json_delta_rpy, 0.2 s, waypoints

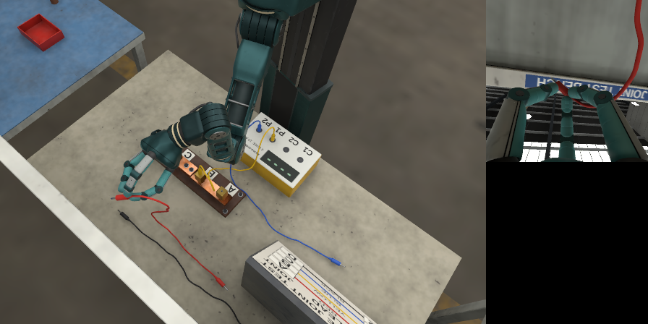R 589 162 442, 93 24 -27, -13 93 35, 14, tips 0 -25 152, 10 6 151, -8 5 149. Base. Camera 624 554 1228, -31 -34 -89, -78 62 4

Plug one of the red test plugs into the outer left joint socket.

{"arm": {"position": {"x": 4.8, "y": 48.9, "z": 31.0}, "rotation": {"roll": 7.8, "pitch": -2.8, "yaw": 3.8}, "grip": 0.00, "thumb": {"thumb_x": 0.0, "thumb_y": 0.0, "thumb_z": 0.3}, "index": {"index_x": -11.2, "index_y": -6.5, "index_z": -6.8}, "middle": {"middle_x": 9.9, "middle_y": -5.9, "middle_z": -6.7}}, "base": {"forward": 0.1, "left": 0.0, "turn_left": 0.0}}
